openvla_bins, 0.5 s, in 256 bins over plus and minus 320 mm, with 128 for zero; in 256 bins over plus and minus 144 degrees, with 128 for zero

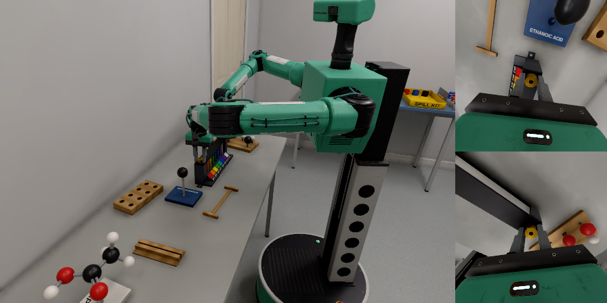R -27 -89 1496, -1 89 45, -46 -40 79, 26. L -121 34 1248, -2 90 45, -97 -12 22, 26. Base. Camera 722, 2 -89 -45

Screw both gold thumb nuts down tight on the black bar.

128 128 128 127 178 154 50 128 128 128 127 178 153 50 128 128 128
